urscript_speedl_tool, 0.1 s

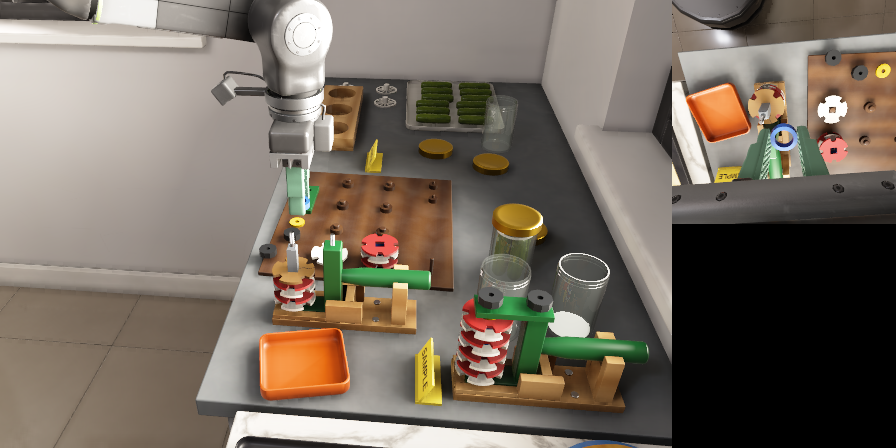R -52 421 696, 0 100 0, 10 0 100, 27. Base. Camera 596, 0 55 83, 100 1 0

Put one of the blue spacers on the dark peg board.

speedl(in_tool([-0.060, 0.203, 0.098, 0.01, 0.01, 0.09]), a=5)
rq_move(206)
set_base([0.000, 0.000, 0.00])
